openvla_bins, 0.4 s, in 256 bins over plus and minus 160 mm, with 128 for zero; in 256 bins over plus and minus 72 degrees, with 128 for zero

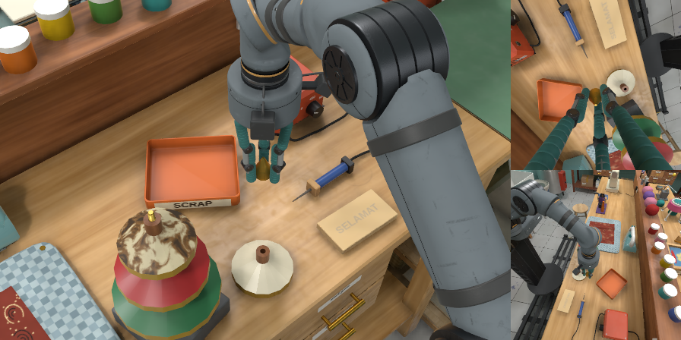R 12 -1 949, 0 64 77, 84 42 -35, 26. Camera 890, 1 -63 -78

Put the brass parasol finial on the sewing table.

135 165 188 128 137 140 34
